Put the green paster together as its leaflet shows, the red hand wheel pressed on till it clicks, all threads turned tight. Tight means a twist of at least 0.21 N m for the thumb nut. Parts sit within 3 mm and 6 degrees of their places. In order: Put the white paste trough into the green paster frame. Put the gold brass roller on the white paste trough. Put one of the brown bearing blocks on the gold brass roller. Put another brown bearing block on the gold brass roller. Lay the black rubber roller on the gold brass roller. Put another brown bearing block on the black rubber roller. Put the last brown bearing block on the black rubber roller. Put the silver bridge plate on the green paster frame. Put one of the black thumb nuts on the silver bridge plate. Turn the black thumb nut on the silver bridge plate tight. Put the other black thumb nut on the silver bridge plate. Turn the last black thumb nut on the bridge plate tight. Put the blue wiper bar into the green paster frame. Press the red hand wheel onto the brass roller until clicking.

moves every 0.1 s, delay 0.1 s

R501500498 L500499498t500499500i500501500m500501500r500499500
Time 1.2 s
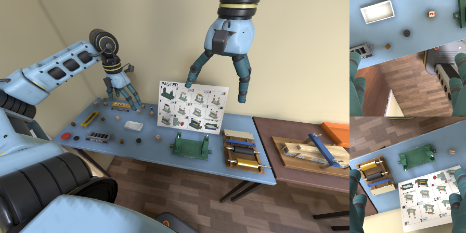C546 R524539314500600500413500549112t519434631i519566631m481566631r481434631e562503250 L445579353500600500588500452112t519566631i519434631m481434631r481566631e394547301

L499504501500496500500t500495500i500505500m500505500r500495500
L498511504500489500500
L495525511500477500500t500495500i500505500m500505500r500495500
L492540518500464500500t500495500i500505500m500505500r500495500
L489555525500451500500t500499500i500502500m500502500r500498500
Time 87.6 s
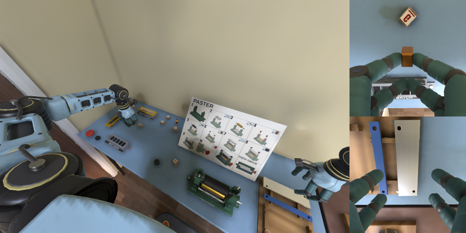C546 R622628282500600500549500587058t519463631i519537631m481537631r481463631e620561206 L435634368499600501585501448009t518511630i519487631m481493628r481505628e396557305

L568478447499499499500
L568478447
L568478447
L568477447e521503523
L568477447e529506528
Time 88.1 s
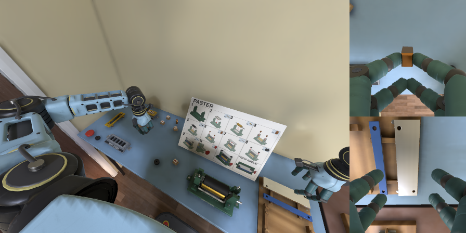C546 R622628282500600500549500587058t519463631i519537631m481537631r481463631e620561206 L461625347499600501586501449009t518511630i519487631m481493628r481505628e397558307

L567478447e537506532
L567478447499499500500
L567478447
L567478447
L567477448
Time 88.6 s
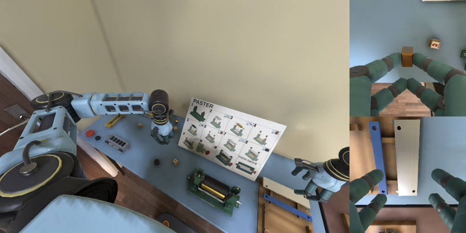C546 R622628282500600500549500587058t519463631i519537631m481537631r481463631e620561206 L485617328499600501586501449009t518511630i519487631m481493628r481505628e412561319

L567477447e578503526
R499499499 L567477447500499499500e582498520
L567478447
L566478447
L566479447
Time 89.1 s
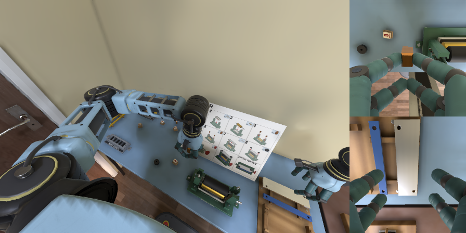C546 R622628282500600500549500587058t519463631i519537631m481537631r481463631e619561206 L514608306499600501587501450008t518511630i519487631m481493628r481505628e443562329

L566482447
L566492446499499499500
L564505447
L557519450
L549529456
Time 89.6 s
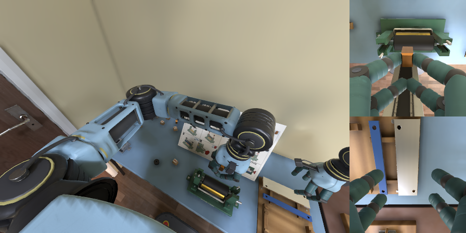C546 R622628282500600500549500587058t519463631i519537631m481537631r481463631e619561206 L540603285498600500587502451008t518511630i519487631m481493628r481505628e476559323

L534533469
L520531481
L508522492
L502513497
hold
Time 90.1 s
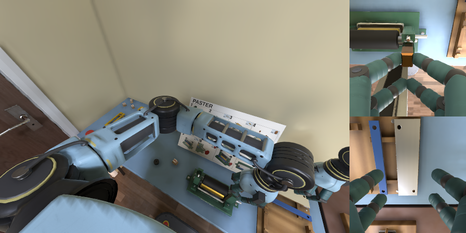C546 R621628282500600500549500587058t519463631i519537631m481537631r481463631e619561206 L554614272498600500587501451008t518511630i519487631m481493628r481505628e490563314

hold
L499500500
hold
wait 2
L497499501t500488495i500521490
hold
